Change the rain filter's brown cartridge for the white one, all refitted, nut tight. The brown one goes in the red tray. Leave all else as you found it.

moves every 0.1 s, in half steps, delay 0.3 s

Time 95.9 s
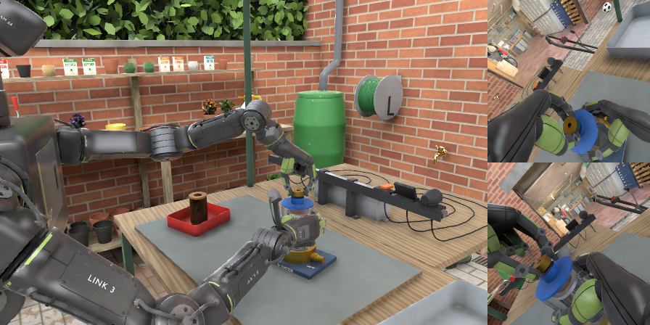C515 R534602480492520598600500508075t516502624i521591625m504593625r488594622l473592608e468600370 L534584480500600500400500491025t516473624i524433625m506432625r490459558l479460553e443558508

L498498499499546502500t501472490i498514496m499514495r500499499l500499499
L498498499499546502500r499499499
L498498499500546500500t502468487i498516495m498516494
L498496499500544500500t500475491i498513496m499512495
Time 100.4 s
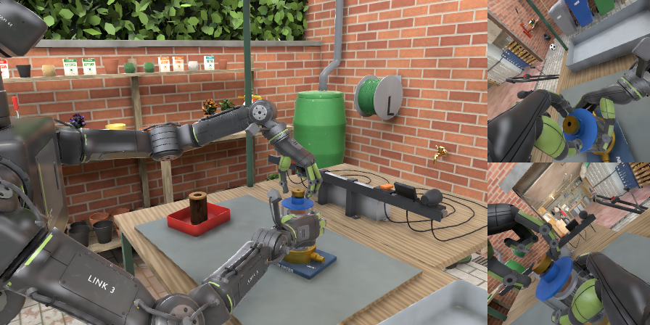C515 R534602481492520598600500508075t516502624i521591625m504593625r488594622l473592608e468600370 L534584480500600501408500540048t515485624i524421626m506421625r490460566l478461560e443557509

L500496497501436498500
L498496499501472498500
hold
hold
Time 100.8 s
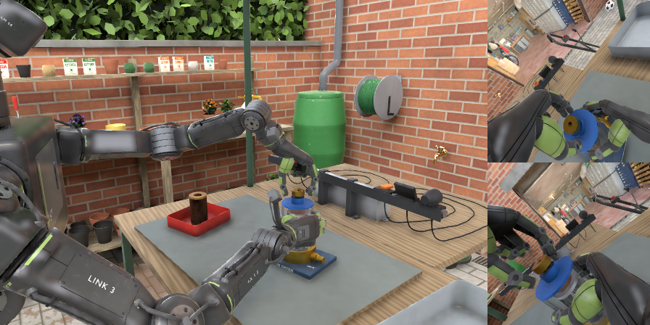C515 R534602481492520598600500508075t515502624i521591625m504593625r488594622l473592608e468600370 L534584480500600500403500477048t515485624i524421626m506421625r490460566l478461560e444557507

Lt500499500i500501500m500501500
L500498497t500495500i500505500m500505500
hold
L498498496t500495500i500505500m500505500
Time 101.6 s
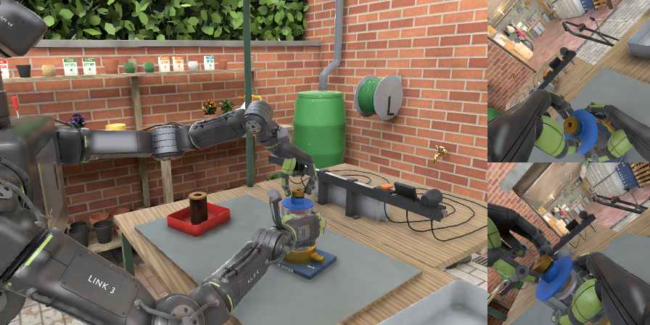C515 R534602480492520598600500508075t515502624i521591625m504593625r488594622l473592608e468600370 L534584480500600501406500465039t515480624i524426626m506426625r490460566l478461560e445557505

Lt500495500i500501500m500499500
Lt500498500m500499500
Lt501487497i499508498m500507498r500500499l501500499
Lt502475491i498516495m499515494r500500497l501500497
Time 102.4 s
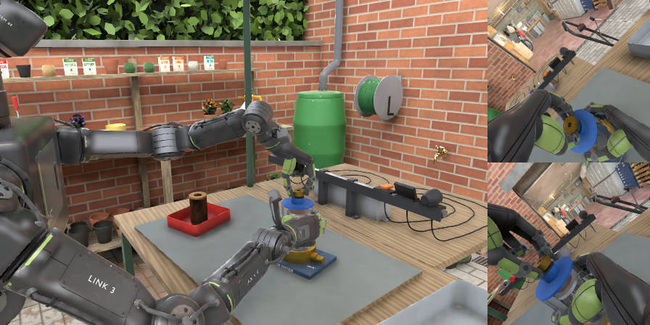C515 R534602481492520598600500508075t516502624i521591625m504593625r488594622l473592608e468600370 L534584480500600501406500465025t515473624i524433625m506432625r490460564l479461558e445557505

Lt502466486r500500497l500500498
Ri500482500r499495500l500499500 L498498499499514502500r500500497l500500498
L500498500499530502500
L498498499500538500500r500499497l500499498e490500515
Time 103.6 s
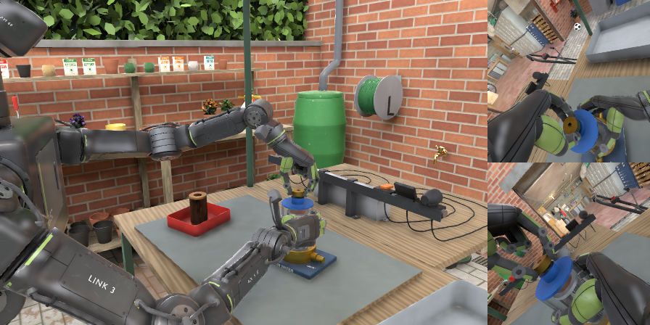C515 R534602481492521598600500508075t516501624i522591625m504593625r487593622l473591608e468600370 L534584480500600500402500520024t516473624i523434625m505434625r490459556l478459551e442557509

L498498499500546503500
L497498497502544501500
L497496497500544500500
L498496499500544500500
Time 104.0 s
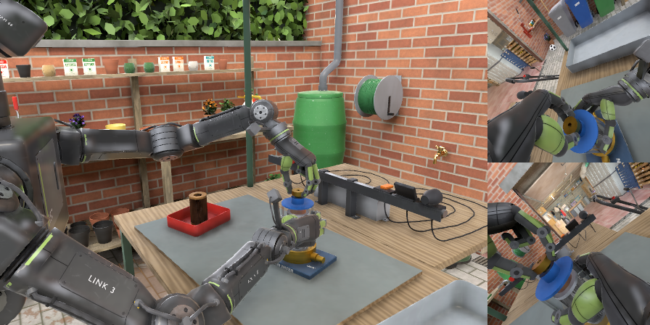C515 R534602481492521598600500508075t516501624i522591625m504592625r487594622l473591608e468600370 L534584480500600499414500551025t515473624i523434625m506434625r490457556l478459551e443557508

L498496499500542500500
L498494499500528500500
hold
hold
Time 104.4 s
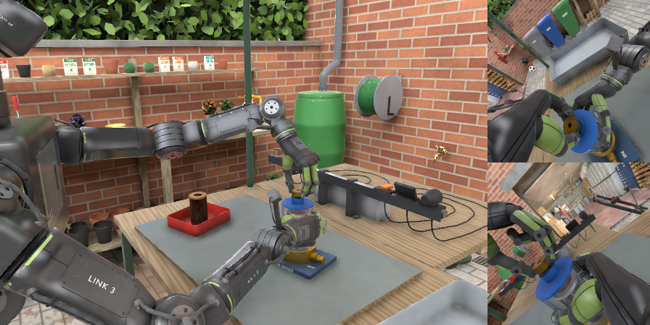C515 R534603481492521598600499508075t516501624i522591625m504593625r487594622l473591608e468600370 L534585480500600500435500576025t516474624i523434625m506434625r490457556l478458551e448554502

L496496499503502500500t498465485i498519494
hold
hold
L497496497500500500500t497471489i498515495m500512495
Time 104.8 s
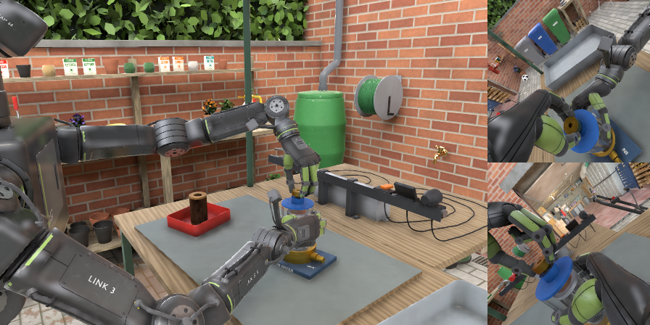C515 R534603481492521598600499508075t516501624i522591625m504593625r487594621l473591608e468600370 L534585480500600500441500581025t517474624i523434625m506434625r490457556l478458551e450551498

Lt498489497i499506498m500505498
Lt500501500i500499500m500499500
Lt500503500i500497500m500497500
Lt499504500i500495500m500495500
Lt498511500i499487500m500487500r500501502l500501503
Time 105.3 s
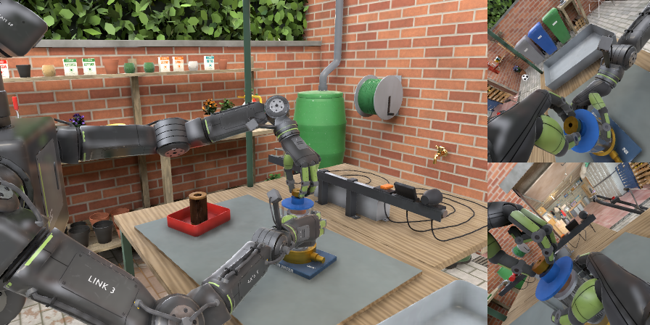C515 R534603481492521598600499508075t516501624i522591625m504593625r487594621l473591608e468600370 L534585480500600500441500581025t517474624i524434625m506434625r490457556l478458551e450551498

L494498498i499490500m500490500r500502506
Lt498506500i499494500r500502504l501502506
Lt499501500m500499500r500501507
Lt499499500i500501500r500501505l500500503
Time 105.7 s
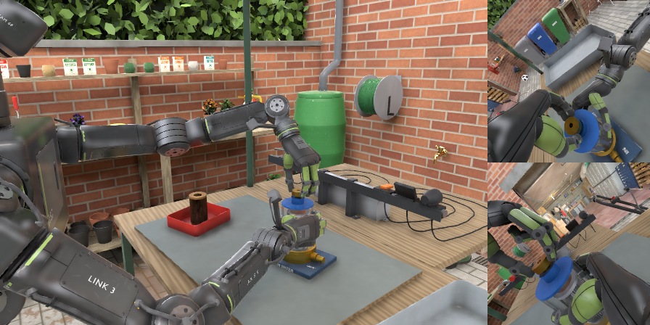C515 R534603481492521598600499508075t516501624i522591625m504593625r487594621l473591608e468600370 L534584480500600500442500581037t517480624i524427626m506428625r490457556l478459552e450551497

Lr500501505l500500502
Lr500500502l500500502
hold
Ll501500501
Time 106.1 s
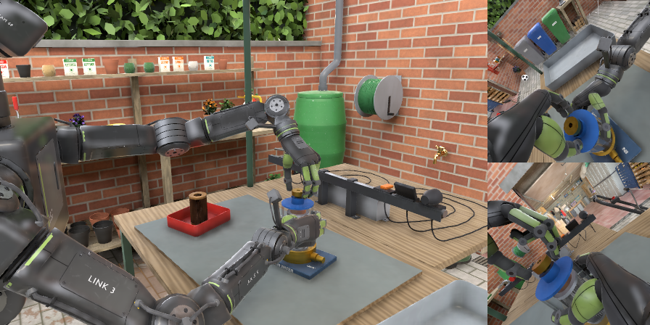C515 R534603481492521598600499508075t516501624i522591625m504593625r487594621l473591608e468600370 L534584480500600500442500581049t515486624i523421626m506421625r490459564l478461557e450551498

Ri499482500r501495500l499499500
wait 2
L497500497500472500500
L497500497501444498500e470530553
L496500499501430498500
L497498497501422498500
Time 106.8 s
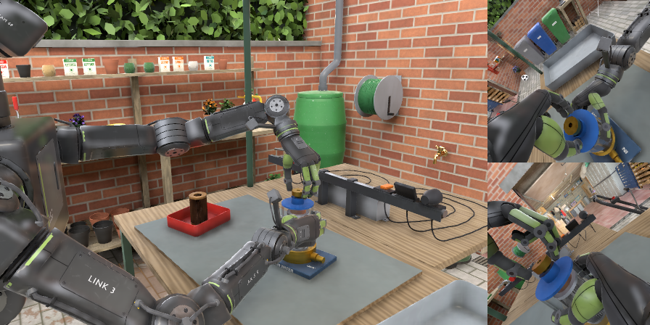C515 R534603481492521598600499508075t516501624i522591625m504593625r488593621l473591608e468600370 L534584480500600500442500581048t515485624i523422626m506422625r490460566l479461559e450551498

L498500496500416497500
L498498496500414497500
L500498497498412499500
L500496497500412497500
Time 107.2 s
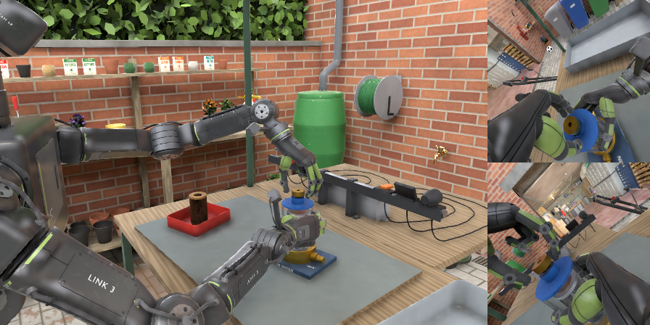C515 R534603481492521598600499508075t516501624i522591625m504593625r488593621l473591608e468600370 L534584480499600501410499544048t515485624i523422626m506422625r490460566l479461559e443556508

L500496497501430498500e519486474
L498496499501464498500
L498496499500490500500
hold
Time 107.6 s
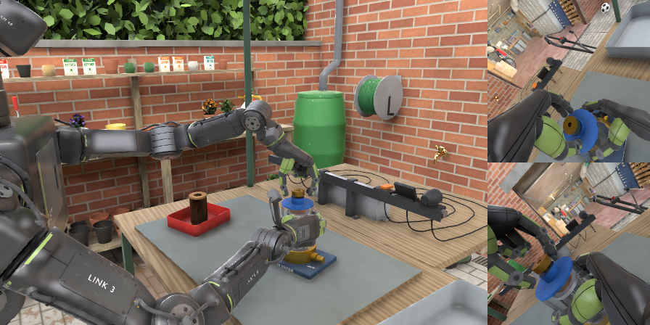C515 R534603481492521598600499508075t516501624i522591625m504592625r488593621l473591608e468600370 L534585480500600500402500480048t515485624i523422626m506422625r490460566l479461559e444556508

hold
Lt500495500i500505500m500505500
L497498497
Lt500495500i500505500m500505500
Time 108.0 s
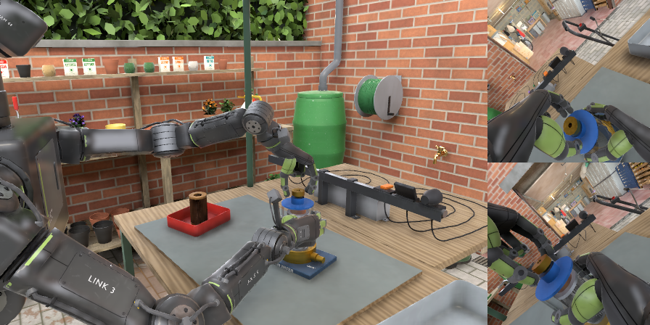C515 R534603481492521598600499508075t516501624i522591625m505593625r488593621l473591608e468600370 L534584480500600500406500465048t515485624i523422626m506422625r490460566l479461559e445555506

Lt500496500i500506500m500505500
Lt500496500i500506500m500505500
Lt500496500i500506500m500505500
Lt500496500i500506500m500505500
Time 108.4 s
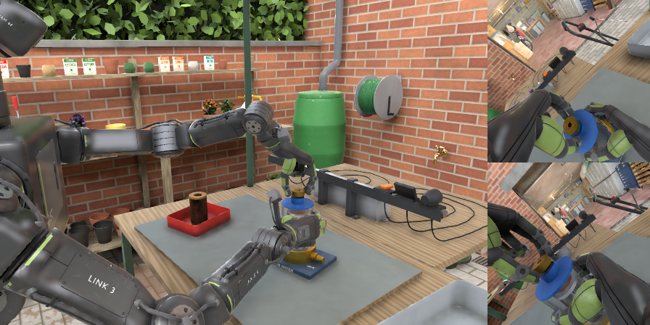C515 R534603481492521598600499508075t516501624i522591625m505593625r488593621l473591608e468600370 L534584480500600500406500465038t515480624i523427626m506427625r490460566l479461559e445555506

Lt500495500i500501500m500505500
Lt500495500m501500500
Lt501487497i499509498m500506498r500500499l500500499
Lt502477493i498515496m500511495r500500497l500500497
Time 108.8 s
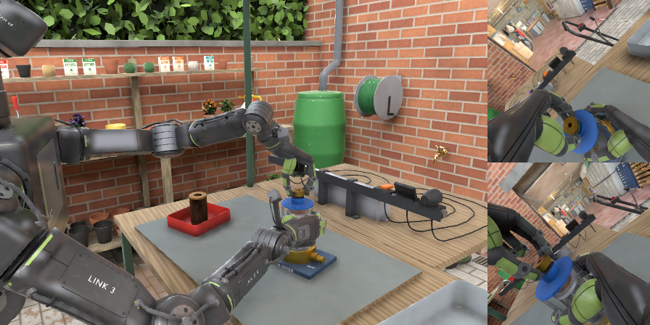C515 R534603481492521598600499508075t516501624i522591625m505592625r488593621l473591608e468600370 L534584480500600500406500465029t515476625i524432626m506432626r490460566l479461559e445555506

Lt502475491i498517495m499514494
Lt503474492i498517495m499515495r500500497
Lm499514495r500500497l501499498
Ll501499498
L497498497500502500500t503472490i497517495m500514494r500500497l501499498
L497498497500514500500t503474491i497515495m500513495r500499497l500500498
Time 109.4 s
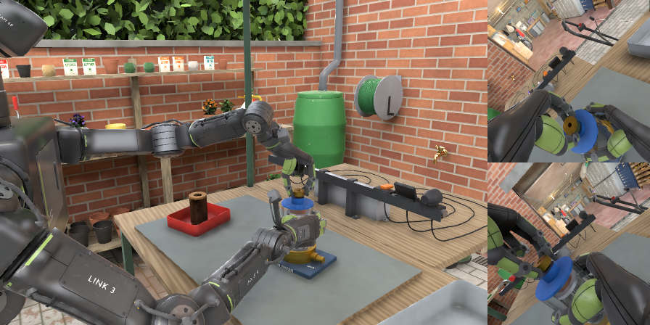C515 R534603481492521598600499508075t516501624i522591625m505592625r488593621l473591608e468600370 L534584480500600500406500465025t515474624i525434626m506433625r490460563l478460556e445555506

L497498497500528500500t503472490i497516495m500514494l500500498
L497498497500538500500t503469489i497518494m499516494r500499497l500500498
L498498496499542502500t502466486i496521493m499517493l500499498
L498500496499544502500t501465485i496521492m500517492r500499498
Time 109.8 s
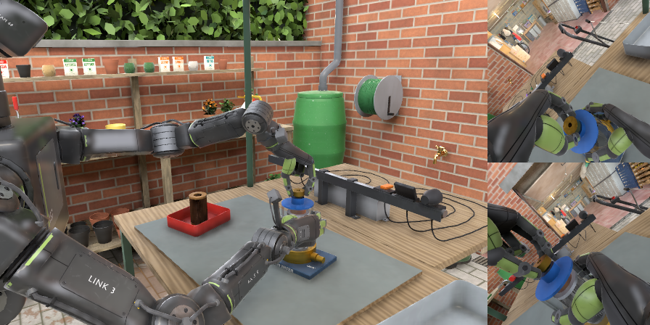C515 R534603481492521598600499508075t516501624i522591625m505593625r488593621l473591608e468600370 L534584480500600500404500472025t516474624i525434626m506434625r490459559l479459554e444555507

Rt501534497r499494501 L497500495500544500500t499465485i496522492m501516493
L497498495500536500500t496465485r500499499
L496498492499524502500
Ri498482500r500495500 L496498492499518502500t493466485
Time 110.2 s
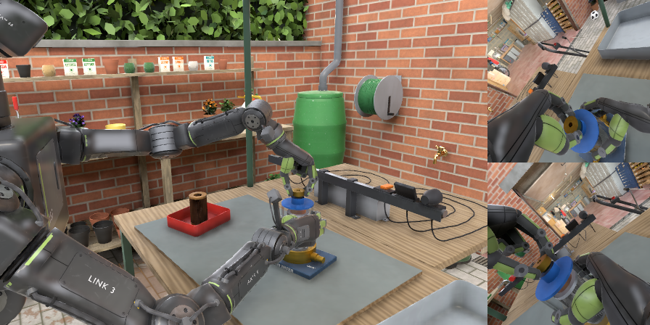C515 R534603481492521598600499508075t516501624i522591625m505592625r488593621l473591608e468600370 L534584480500600500400500502023t522473624i523433626m505436625r490458557l478459551e442556509

L496498492500518500500
R497496497500500500500 L497498497500494500500
Lt492466485
hold
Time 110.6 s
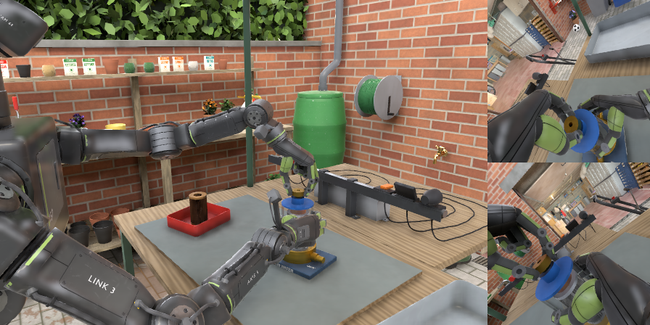C515 R534603481492521598600499508075t516501624i521591625m504592625r488593622l473591609e468600370 L534584480500600500402500519023t522473624i523433626m505436625r490458556l478458551e442557510

hold
Lt492465485r499499500
L497498497500508500500
L497498497500520500500
L497498497500526500500t491465485i498522492
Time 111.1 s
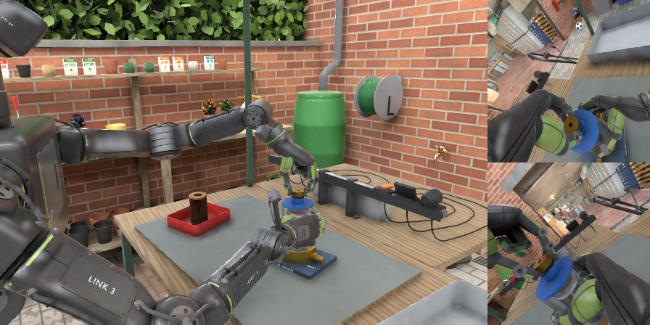C515 R534602481492521597600499508075t516502624i521591625m504592625r488593622l472591609e468600370 L534584480500600500401500514024t520473624i523433626m505435625r490458556l478458551e442557510

L498498496502530501500
R497496497500500500500 L497498497500494500500
hold
hold
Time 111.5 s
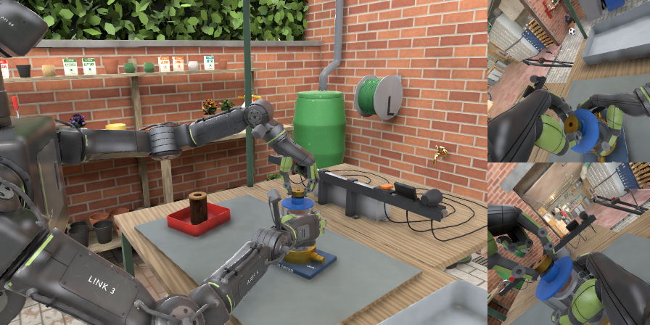C515 R534602481492521598600499508075t516502624i521591625m504592625r488593622l472591609e468600370 L534584480500600500403500525024t520473624i524433626m505436625r489457556l478458551e442557510

Rt500533497i500482500
hold
Rt499522500i500488501m500494500r500497500 Lt495477492i497514496m500510496
Rt500505500i500497500m500499500r500499500 Lt498494499i499503499m500503499
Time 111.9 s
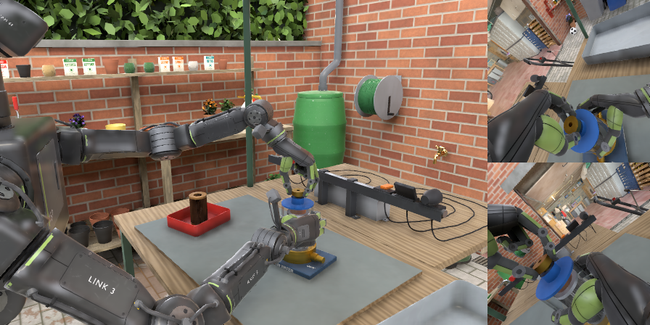C515 R534602481492521597600498508076t516502624i521592625m504593625r487593622l472591609e468600370 L534584480500600500402500521024t516473624i526434626m505435625r489457556l478458551e442557510

Rt500499500i500502500m500502500r500502500l500501499 Lt500501500i500498500m500499500
Rt500497500i500504500m500504500r500504500l500504499 Lt500503500i500496500m500496500
Rt500493500i500507500m500507500r500506500l500507497 L497492497500500500500t499506500i500493500m500493500r500500501l500500501
Rt500486498i500512499m500512500r500511500l499514493 L497474497497494500500t498518499i499481499m501480500r500502503
Rt500489499 L494452498493488499500t499527499i499474499m501470499r500501503l501502505
Rt500494499r500506500l500507496 L486434499490482500500t499532498i498469498m501467500r500502506l500501503
R498496493t499500500 L467426499486478501500t500522499r500500504l501503504
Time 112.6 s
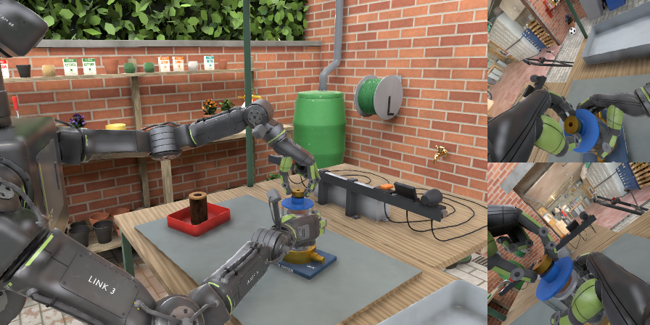C515 R534602481492521598600499508084t516497624i521596625m504597625r487597622l472594607e468600370 L534584480500600500402500522032t517477624i526430626m505431625r489457556l478458551e442557510

R499484479 L439436496486474501500t500511499i499490499m500490500r500500504l501502503
R499472460t500501500 L418452492486474501500r500500502l501501503
R501458442l500499501 L414466491486476501500r500500502e457500545
R502450429 L424476492487480503500r500500502
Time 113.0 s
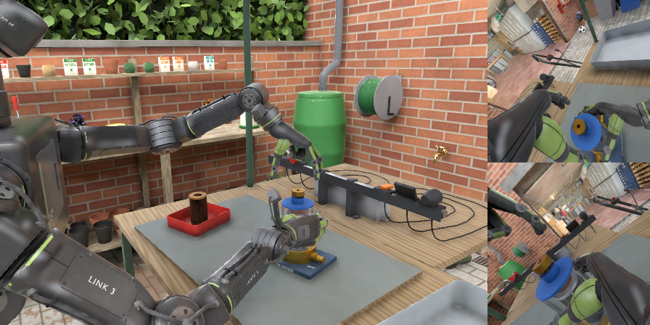C515 R534602480492521597600499508096t515487623i521605624m504606625r487607622l472605602e468600369 L531571480501600492400501509096t515510623i524396624m506396626r490459562l478460555e441552512

R504446420 L444484493492486501500l500500501
R505446421 L464490494494492501500r500501501
R506446427
R502452437 L496498499
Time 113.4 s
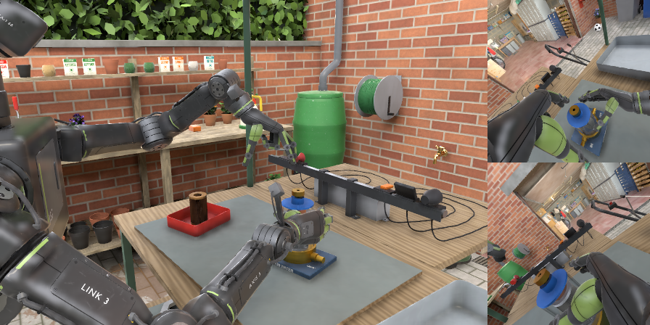C515 R535594469493521597600499508096t515488623i521605624m504606625r487607622l472605602e469600359 L514563479503598482400501491096t516513623i524394624m506394625r490459565l479461558e432552522

R501464452
R499478470e508478468
R497488487e507486485
R498494496
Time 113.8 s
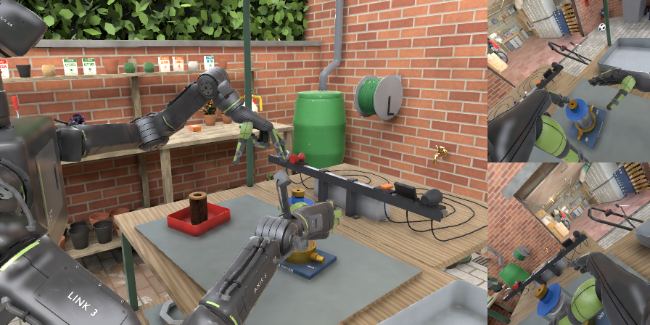C515 R536583453493521598600499508096t515488623i521605624m504606625r487607622l472604602e471596344 L509562478503598480401500487096t516513623i524394624m506394625r490460566l478462559e430553524

hold
hold
hold
L497496497
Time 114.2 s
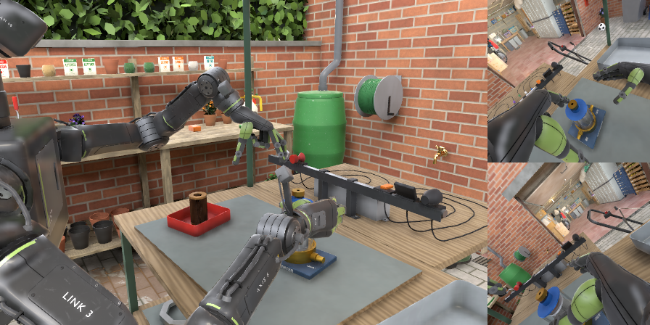C515 R537580449492521598600499508096t515488623i521605624m504606625r487607622l472604602e472593340 L509562478503598480401500487096t516513623i524394624m506394625r490460566l478462559e430553524

hold
R496500499
hold
R498498499
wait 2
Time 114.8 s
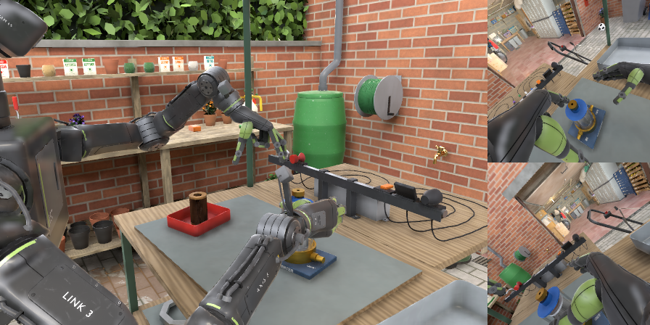C515 R536581449492521598600499508096t515488623i521605624m504606625r487607622l472604602e472593340 L509562478503598480401500488096t516513623i524394624m506394625r490460566l478462559e430553524

hold
hold
hold
hold
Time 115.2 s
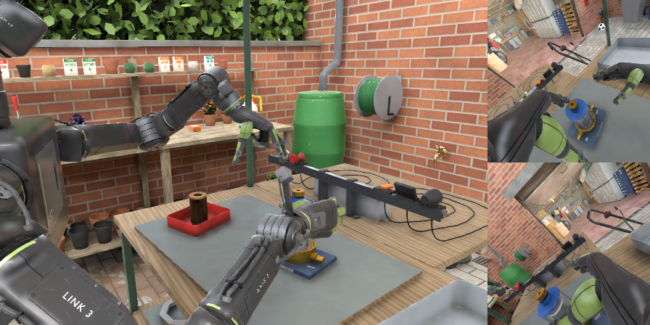C515 R537581449492521598600499508096t515488623i521605624m504606625r487607622l472604602e472593340 L509562478503598480401500488096t516513623i524394624m506394625r490460566l478462559e430553524

hold
hold
hold
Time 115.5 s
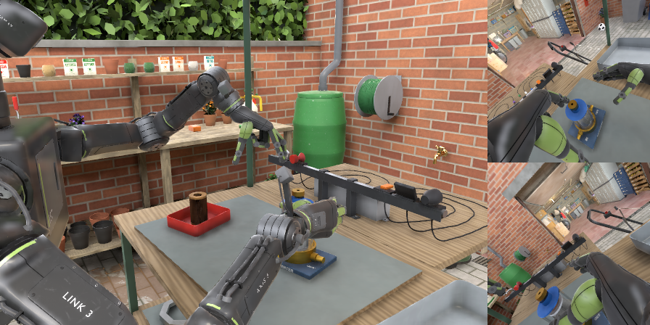C515 R537581449492521598600499508096t515488623i521605624m504606625r487607622l472604602e472593340 L509562478503598480401500488096t516513623i524394624m506394625r490460566l478462559e430553524

hold
hold
hold
hold
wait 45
done
